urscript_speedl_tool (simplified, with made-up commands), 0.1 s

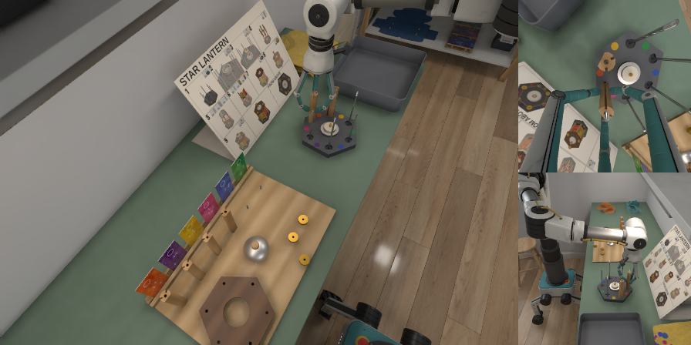R 114 622 612, -1 100 -2, -17 -2 -99, 17, tips 0 -13 199, 13 8 200, -14 8 199. Base. Camera 706, -7 85 52, 100 8 0

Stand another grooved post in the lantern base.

speedl(in_tool([-0.003, 0.001, 0.013, 0.00, 0.00, 0.00]), a=5)
rq_move(253)
set_thumb([0.000, 0.000, 0.000])
set_index([0.000, 0.000, 0.000])
set_middle([0.000, 0.000, 0.000])
set_base([0.000, 0.000, 0.00])
